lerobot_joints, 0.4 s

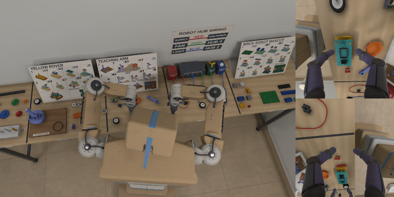R joints 104 13 -112 103 -69 9 -5, 362 -139 125, 0 -1 -100, -100 -7 0, 45, tips 0 -31 146, 0 31 146. L joints 106 9 -121 104 -59 8 15, 350 128 97, -1 0 -100, 98 19 -1, 56, tips 0 37 146, 0 -36 147. Torso joints 528. Base. Camera -168 -1 1437, 42 2 -91, 6 -100 1
{"right_j1.pos": 104.5, "right_j2.pos": 12.9, "right_j3.pos": -111.9, "right_j4.pos": 103.3, "right_j5.pos": -69.4, "right_j6.pos": 8.6, "right_j7.pos": -4.7, "right_grip.pos": 36, "right_thumb_x.pos": 0.0, "right_thumb_y.pos": -31.1, "right_thumb_z.pos": 146.0, "right_index_x.pos": 0.0, "right_index_y.pos": 30.6, "right_index_z.pos": 146.5, "left_j1.pos": 105.8, "left_j2.pos": 8.8, "left_j3.pos": -121.0, "left_j4.pos": 104.5, "left_j5.pos": -58.8, "left_j6.pos": 8.0, "left_j7.pos": 14.9, "left_grip.pos": 44, "left_thumb_x.pos": 0.0, "left_thumb_y.pos": 36.8, "left_thumb_z.pos": 146.1, "left_index_x.pos": 0.0, "left_index_y.pos": -35.9, "left_index_z.pos": 146.7, "t1.pos": 527.6, "forward.pos": 0.0, "left.pos": 0.0, "turn_left.pos": 0.0}

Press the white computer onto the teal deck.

{"right_j1.pos": 104.4, "right_j2.pos": 12.9, "right_j3.pos": -111.9, "right_j4.pos": 103.3, "right_j5.pos": -69.4, "right_j6.pos": 8.6, "right_j7.pos": -4.7, "right_grip.pos": 36, "right_thumb_x.pos": 0.0, "right_thumb_y.pos": -31.1, "right_thumb_z.pos": 146.1, "right_index_x.pos": 0.0, "right_index_y.pos": 30.8, "right_index_z.pos": 146.9, "left_j1.pos": 107.5, "left_j2.pos": 27.9, "left_j3.pos": -127.1, "left_j4.pos": 109.8, "left_j5.pos": -58.0, "left_j6.pos": 4.4, "left_j7.pos": 0.4, "left_grip.pos": 44, "left_thumb_x.pos": 0.0, "left_thumb_y.pos": 35.9, "left_thumb_z.pos": 146.0, "left_index_x.pos": 0.0, "left_index_y.pos": -35.7, "left_index_z.pos": 146.8, "t1.pos": 527.7, "forward.pos": 0.0, "left.pos": -0.1, "turn_left.pos": 0.0}
